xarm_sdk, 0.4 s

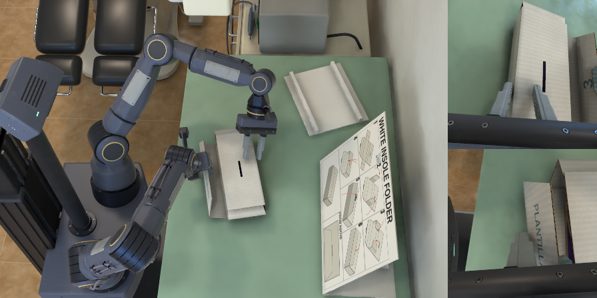R 347 111 32, 12 43 -90, 97 15 20, 0. L 508 134 64, -14 -62 -77, -94 -16 30, 31. Base. Camera 530 -840 1602, -6 54 -84, 100 3 -5
right.set_servo_cartesian([347.3, 111.3, 31.5, 167.3, -23.3, 103.7])
right.set_gripper_position(0)
left.set_servo_cartesian([508.1, 133.9, 64.1, 159.1, -34.0, -68.4])
left.set_gripper_position(241)
base.move(0.0, 0.0, 0.0)

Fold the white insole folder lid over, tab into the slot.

right.set_servo_cartesian([341.2, 110.4, 50.5, 166.7, -23.3, 103.8])
right.set_gripper_position(1)
left.set_servo_cartesian([507.5, 134.0, 63.9, 159.1, -34.0, -68.4])
left.set_gripper_position(235)
